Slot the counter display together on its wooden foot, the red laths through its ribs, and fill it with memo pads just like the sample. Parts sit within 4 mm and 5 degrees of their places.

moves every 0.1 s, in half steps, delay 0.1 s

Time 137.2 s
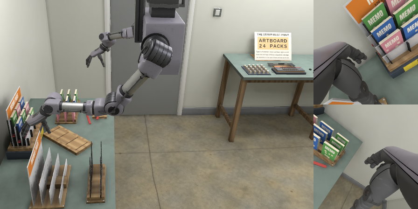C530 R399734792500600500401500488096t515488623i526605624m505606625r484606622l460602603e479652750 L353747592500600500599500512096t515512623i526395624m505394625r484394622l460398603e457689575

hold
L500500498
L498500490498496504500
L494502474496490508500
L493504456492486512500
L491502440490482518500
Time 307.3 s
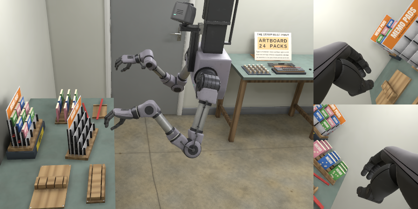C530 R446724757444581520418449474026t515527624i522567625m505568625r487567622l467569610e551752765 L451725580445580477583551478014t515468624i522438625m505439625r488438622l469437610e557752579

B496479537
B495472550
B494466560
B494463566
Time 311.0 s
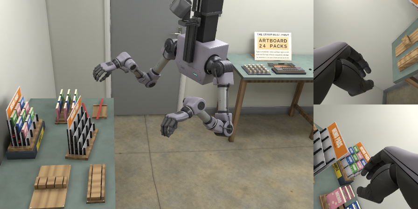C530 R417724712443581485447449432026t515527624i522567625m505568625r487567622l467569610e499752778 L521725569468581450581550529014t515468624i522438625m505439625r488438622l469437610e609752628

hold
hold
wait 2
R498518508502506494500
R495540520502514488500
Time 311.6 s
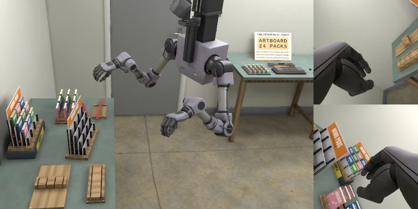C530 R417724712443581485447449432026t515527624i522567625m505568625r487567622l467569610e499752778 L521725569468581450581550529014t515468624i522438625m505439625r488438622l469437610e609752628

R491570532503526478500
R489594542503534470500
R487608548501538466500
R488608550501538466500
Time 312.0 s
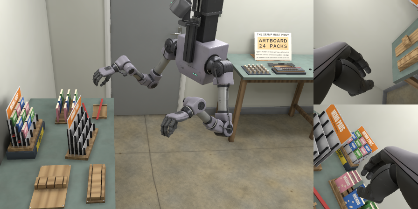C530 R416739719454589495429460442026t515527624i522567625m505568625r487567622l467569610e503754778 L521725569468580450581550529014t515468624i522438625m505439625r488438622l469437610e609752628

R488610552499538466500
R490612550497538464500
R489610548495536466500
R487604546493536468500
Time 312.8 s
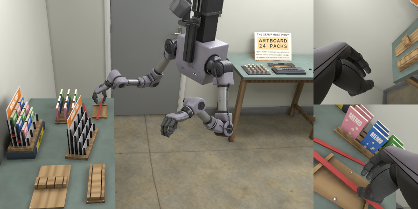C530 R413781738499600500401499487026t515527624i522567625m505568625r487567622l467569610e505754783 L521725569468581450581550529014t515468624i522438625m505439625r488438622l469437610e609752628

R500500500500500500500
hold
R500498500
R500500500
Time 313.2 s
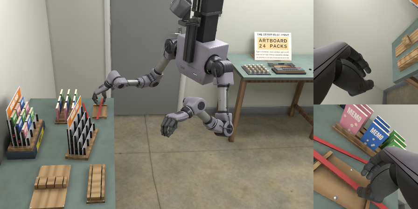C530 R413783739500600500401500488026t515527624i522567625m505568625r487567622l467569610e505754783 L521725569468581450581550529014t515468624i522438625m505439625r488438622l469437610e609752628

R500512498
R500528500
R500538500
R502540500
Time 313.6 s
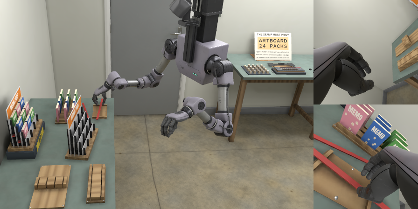C530 R413785739500600500401500488026t515527624i522567625m505568625r487567622l467569610e506754782 L521725569468580450581550529014t515468624i522438625m505439625r488438622l469437610e609752628

R502532500
R500520500
hold
R500502500
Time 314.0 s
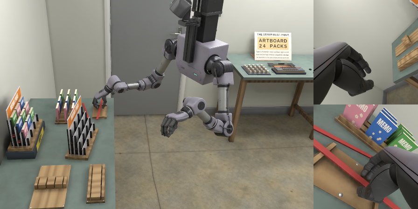C530 R413792739500600500401500488026t515527624i522567625m505568625r487567622l467569610e508755781 L521725569468581450581550530014t515468624i522438625m505439625r488438622l469437610e609752628

Ri500499500m500498500r500498500l500498500
Rt500504500i500496500m500495500r500495500l501495500
Rm500495500r500495500l501494500
Ri500496500m500495500r500495500l501494500
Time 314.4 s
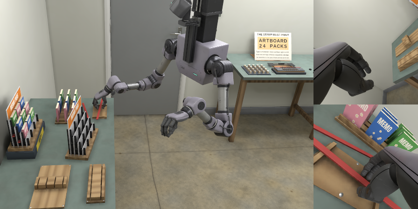C530 R413792739500600500401500488023t515527624i522566625m505566625r488565622l468567610e508755781 L521725569468581450581550529014t515468624i522438625m505439625r488438622l469437610e609752628

Rt500503500i500496500m500495500r500495500l501494500
Rt500503500i500496500m500495500r500495500l501494500
Rt500503500i500495500m500495500r500494500l501493500
Rt500503500i500495500m500494500r500494500l501493500
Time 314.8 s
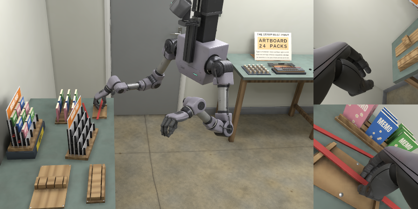C530 R413792739500600500401500488013t515532624i522561625m505559626r488559622l469559610e508755781 L521725569468581450581550529014t515468624i522438625m505439625r488438622l469437610e609752628

Rt499500500i500499500m500499500l501497499
Rt500505499i500499499m500499499
Rt501511497i500497498m500499498
Rt501513496i500496498m500498498
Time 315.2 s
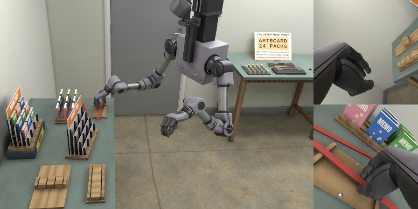C530 R413792739500600500401500488012t515531625i521559625m505557626r489554622l471553609e508755781 L521725569468580450581550529014t515468624i522438625m505439625r488438622l469437610e609752628

Ri500495498r500498499
Ri499493498m500496499r500497499
hold
hold
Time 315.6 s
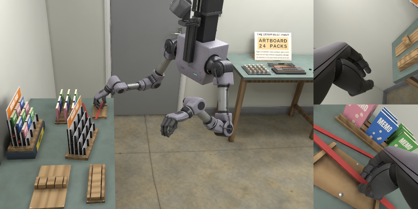C530 R413792739500600500401500488010t515534624i522560625m505557625r489554622l471554609e508755781 L521725569468581450581550529014t515468624i522438625m505439625r488438622l469437610e609752628

R500492500
R500484500
R498478500
R500476500
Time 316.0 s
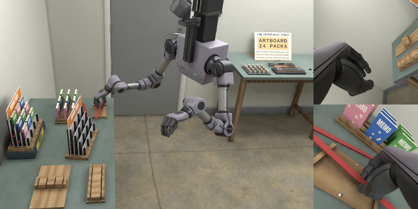C530 R413791739500600500401500488010t515533624i521559625m505557626r489554622l471554609e508755781 L521725569468581450581550529014t515468624i522438625m505439625r488438622l469437610e609752628

R500472500
R500468500
R498478500
hold
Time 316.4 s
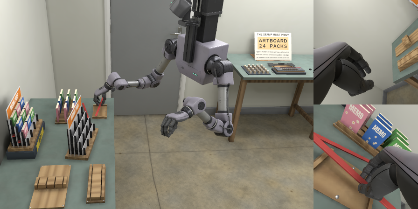C530 R413785739500600500401500488010t515533624i521559625m505557626r489554622l471554609e506754783 L521725569468581450581550529014t515468624i522438625m505439625r488438622l469437610e609752628

hold
hold
R495498482
R487496460
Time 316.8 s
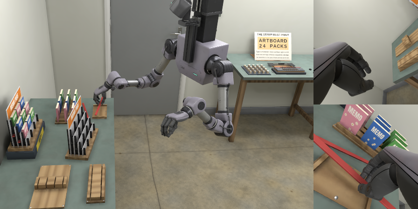C530 R413784739500600500401500488010t515533624i521559625m505557626r489554622l471554609e506754783 L521725569468581450581550529014t515468624i522438625m505439625r488438622l469437610e609752628

R476494431
R471492409502500500500
R473494403
R479496413
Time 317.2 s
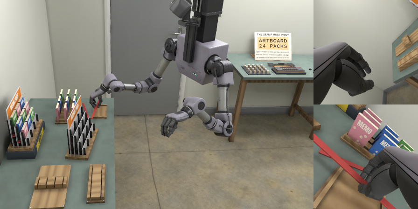C530 R407782723500600500401500488010t515533624i521559625m505557626r489554622l471554609e502756764 L521725569468580450581550530014t515468624i522438625m505439625r488438622l469437610e609753628

R488500438
R495502466
R500502486
hold
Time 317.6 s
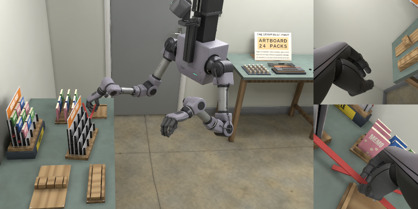C530 R405783711500600501401500488010t515533624i521559625m505557626r489554622l471554609e500754748 L521725569468580450581550530014t515468624i522438625m505439625r488438622l469437610e609752628

hold
hold
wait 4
R498498496
R498498492
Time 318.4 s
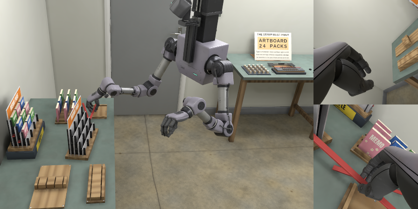C530 R405783711500600501401500488010t515533624i521559625m505557626r489554622l471554609e500754748 L521725569468581450581550529014t515468624i522438625m505439625r488438622l469437610e609752628

R498498488
R498498484
R497498482
R500500484
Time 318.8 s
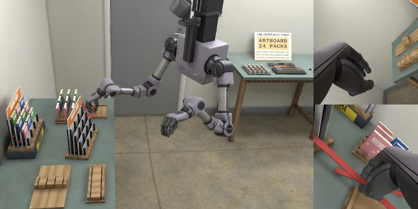C530 R405782708500600501401500488010t515533624i521559625m505557626r489554622l471554609e500754746 L521725569468581450581550530014t515468624i522438625m505439625r488438622l469437610e609752628

R500500488
R500500490
hold
hold
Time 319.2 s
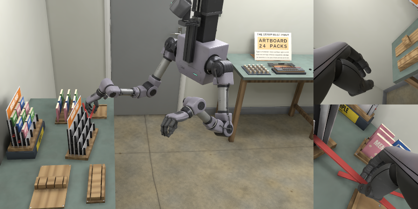C530 R404782705500600501401500488010t515533624i521559625m505557626r489554622l471554609e500753743 L521725569468580450581550530014t515468624i522438625m505439625r488438622l469437610e609752628

hold
R500500496
R500500492
R500500490
R500500492
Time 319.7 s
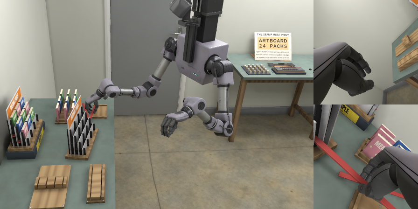C530 R404782704500600501401500488010t515533624i521559625m505557626r489554622l471554609e500753742 L521725569468581450581550529014t515468624i522438625m505439625r488438622l469437610e609752628

hold
hold
hold
R500500488
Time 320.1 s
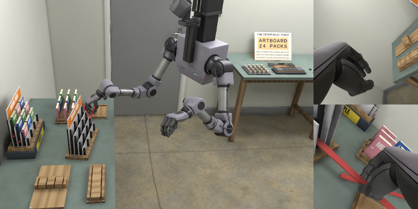C530 R404782703500600501401500488010t515533624i521559625m505557626r489554622l471554609e500753741 L521725569468581450581550529014t515468624i522438625m505439625r488438622l469437610e609752628

R497500476
R497500464i500494499r500497498
R499500458
R499500456
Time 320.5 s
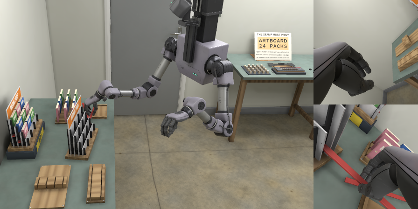C530 R404782698500600501401500488010t515533624i521559626m505557626r489554622l471554609e499751737 L521725569468580450581550530014t515468624i522438625m505439625r488438622l469437610e609752628

R499500458
R499500464i500494498r500499499
R499500472
R500500484
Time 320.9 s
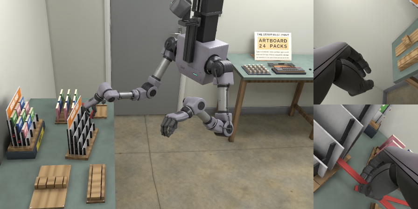C530 R404782689500600501401500488010t515533624i521559626m505557626r489554621l471554609e499749730 L521725569468580450581550530014t515468624i522438625m505439625r488438622l469437610e609752628

hold
hold
hold
R498500498
R498500494
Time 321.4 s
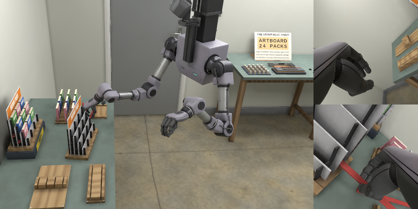C530 R404782688500600501401500488010t515533624i521559626m505557626r489554621l471554609e499748728 L521725569468581450581550529014t515468624i522438625m505439625r488438622l469437610e609752628

R498500488
R500498484r500499500
R500498488
R500500492
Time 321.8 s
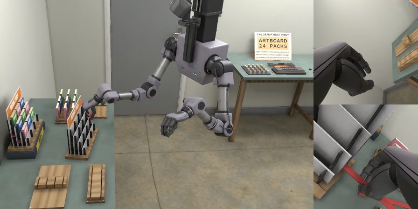C530 R403782685500600501401500488010t515533624i521559626m505557626r489554621l471554609e498747726 L521725569468580450581550529014t515468624i522438625m505439625r488438622l469437610e609752628

R500502496
hold
hold
R500500490498500504500
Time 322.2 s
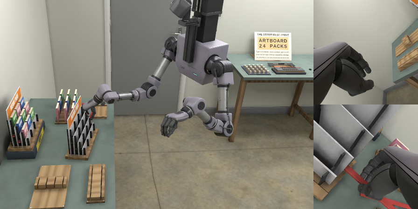C530 R403782684500600501401500488010t515533624i521559626m505557626r489554622l471554609e498746726 L521725569468581450581550529014t515468624i522438625m505439625r488438622l469437610e609752628

R499500482498502506500
R501500478500502506500
R501500478500500506500t500508498i500495498m500498499
R500498486t500503499i500498499m500499499r500499500
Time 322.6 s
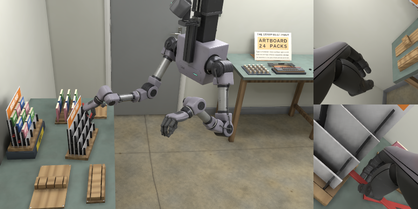C530 R403782681496600500401496489010t515533624i521559626m505557626r489554622l471554609e499746724 L521725569468580450581550530014t515468624i522438625m505439625r488438622l469437610e609752628

R500500496t500499500i500501500m500501500r500501500
Rl500501500
Ri500501500m500501500r500502500l500502500
Rt500499500i500501500m500501500
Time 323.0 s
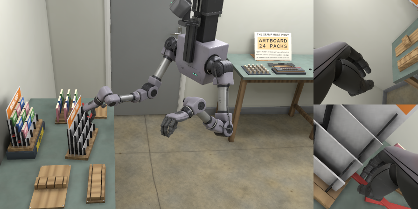C530 R403782680495600500401495489013t515531624i522560626m505558626r489555622l470554609e500746723 L521725569468581450581551529014t515468624i522438625m505439625r488438622l469437610e609752628

Rt500497500i500503500m500503500r500503500l499504500
Rt500493500i501507500m500508500r499508500l499507500
Rt500495500i501506500r499510500l498510500
Rt500498500i500503500l498508500
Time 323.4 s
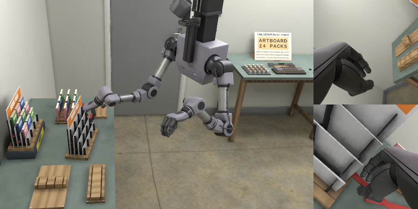C530 R403782680495600500401495489022t515527624i522565626m505563626r488561622l469560609e500746723 L521725569468581450581550529014t515468624i522438625m505439625r488438622l469437610e609752628

Rt500501500l499505500
hold
hold
hold
R500488504500502500500
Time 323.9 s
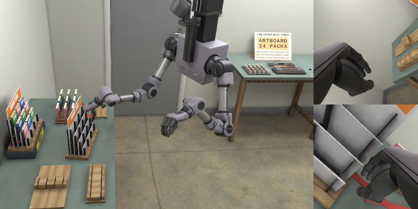C530 R403782680495600500401495489025t515527624i522567626m505566626r487567622l468567609e500746723 L521725569468581450581550529014t515468624i522438625m505439625r488438622l469437610e609752628

R500476512498504498500t500502500i500497499m500497499r500498500l500499500
R501478540492516496500t500505500i499494499m500494499r500495500l501496500
R504488572488528494500
R507498594484534492500t500504500i500496500m500495500r500495500l501496500
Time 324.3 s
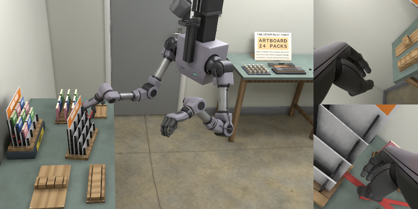C530 R403778685497600496400496497018t515530624i522562625m505562625r488563622l468564609e500747725 L521725569468580450581551529014t515468624i522438625m505439625r488438622l469437610e609752628

R505502598482536493500t500504500i500497500m500496500r500495500l501497500
R505504602480538493500t500504500i500497500m500496500r500495500l501497500
R505504602480538493500t500504500i500496500m500496500r500495500l501497500
R507508590484534492500t500504500m500496500r500495500l501497500
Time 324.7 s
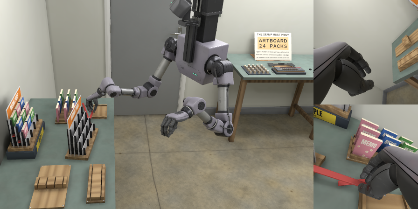C530 R405779706499598482403503525008t515535624i521558625m505557625r488557622l469560609e500753741 L521725569468581450581551529014t515468624i522438625m505439625r488438622l469437610e609752628

R504512578488528492500t500504500i500496500m500496500r500495500l501497500
R503518546492516496500t500504500i500496500m500495500r500496500l501497500
R501522518t500504500i500496500l501497500
R502516502t499504500i500496500l501496500
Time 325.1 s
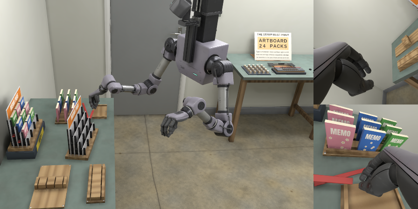C530 R406782720499597474409509540000t516539624i521554625m505552625r489552622l470556609e501755756 L521725569468581450581550529014t515468624i522438625m505439625r488438622l469437610e609752628

Rt500503499i500499500l501496500
Rt501508497i500496498m500498499
Ri500496498
Rt500504499i500497499
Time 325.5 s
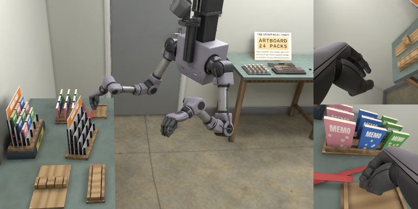C530 R406783720499597474409509540000t515542624i521552625m505550625r489551622l471552609e501756756 L521725569468581450581550529014t515468624i522438625m505439625r488438622l469437610e609752628

R500500496m500499500
R498500490
R497500480
R499500472
R499500466
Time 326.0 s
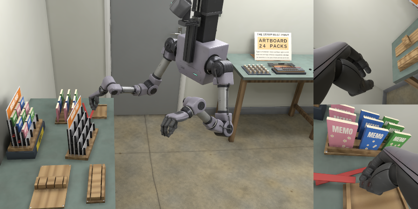C530 R406783718499597474409509540000t515542624i521552625m505550625r489551622l471552609e501755754 L521725569468581450581550530014t515468624i522438625m505439625r488438622l469437610e609752628

R499500458
R499498456
R499498456
R499500462
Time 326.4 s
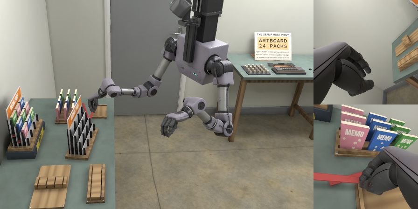C530 R405783709499597474409509540000t515542624i521552625m505550625r489551622l471552609e501754746 L521725569468580450581550530014t515468624i522438625m505439625r488438622l469437610e609752628

R497500470
R499502478
R499500482
R500500486
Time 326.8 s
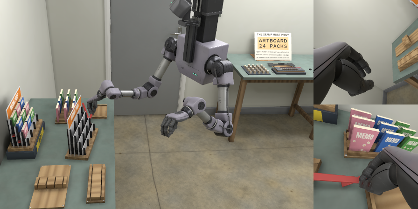C530 R405783702499597475409509540000t515542624i521552625m505550625r489551622l471552609e501753739 L521725569468580450581550530014t515468624i522438625m505439625r488438622l469437610e609752628

R500500488
hold
hold
hold
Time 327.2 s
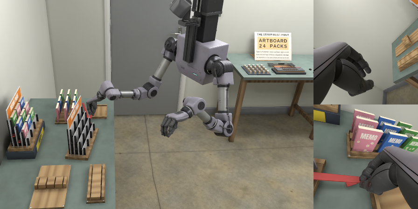C530 R405783700499597474409509540000t515542624i521552625m505550625r489551622l471552609e501752737 L521725569468580450581550529014t515468624i522438625m505439625r488438622l469437610e609752628

R498500488
R497500474
R499498460
R499500454
